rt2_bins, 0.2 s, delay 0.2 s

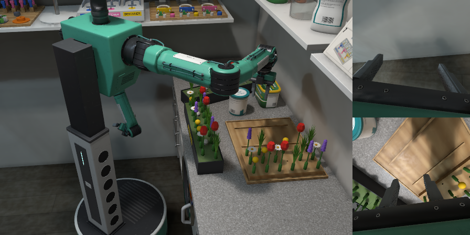R 409 -635 1137, -1 0 -100, 16 -99 0, 49. L 330 286 587, 24 86 -44, 59 -49 -64, 110. Base. Camera -894 -1175 1939, 65 52 -56, 62 -79 -2

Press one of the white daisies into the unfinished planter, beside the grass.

0 102 99 125 127 129 129 142 128 128 128 128 128 128 0 128 128 128
